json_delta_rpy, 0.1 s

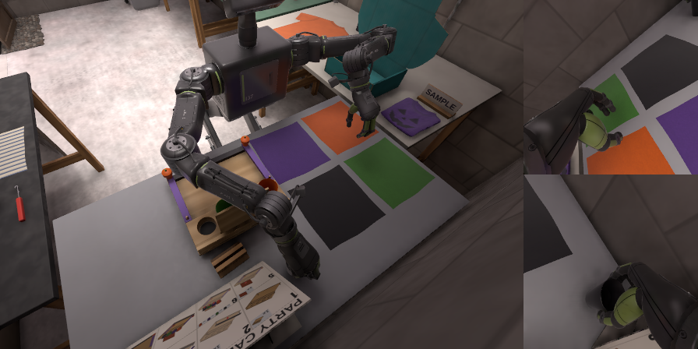R 681 -240 63, 0 -12 -99, 93 37 -5, 54, tips 15 12 124, 24 81 125, 6 81 125, -10 40 59, -21 39 53. L 433 193 129, 0 0 -100, -100 -1 0, 40, tips 15 -19 125, 24 -74 125, 6 -75 125, -10 -41 66, -22 -39 60. Base. Camera 758 -413 725, -47 31 -83, 53 85 1

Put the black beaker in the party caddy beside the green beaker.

{"right": {"position": {"x": 0.2, "y": -0.3, "z": 2.7}, "grip": 0.40}}
